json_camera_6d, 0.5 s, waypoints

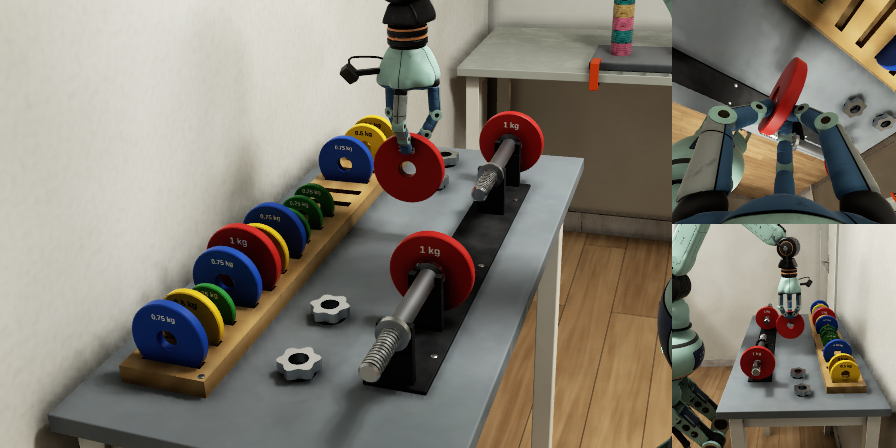R 114 -128 1390, 6 91 41, 37 -40 84, 6, tips 0 -20 146, 4 4 145, -5 4 145. Base. Camera 635, -6 -91 -42
{"arm": {"position": [0.114, -0.128, 1.390], "rotation": [-0.929, -0.101, 0.356, 0.366, -0.404, 0.838], "gripper": 0.006, "thumb": [0.000, -0.020, 0.146], "index": [0.004, 0.004, 0.145], "middle": [-0.005, 0.004, 0.145]}, "base": [0.000, 0.000, 0.000]}

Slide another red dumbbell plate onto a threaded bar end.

{"arm": {"position": [0.231, -0.096, 1.317], "rotation": [-0.929, -0.097, 0.358, 0.366, -0.401, 0.840], "gripper": 0.028, "thumb": [0.000, 0.008, 0.129], "index": [-0.025, -0.015, 0.115], "middle": [0.024, -0.014, 0.116]}, "base": [0.000, 0.000, 0.000]}
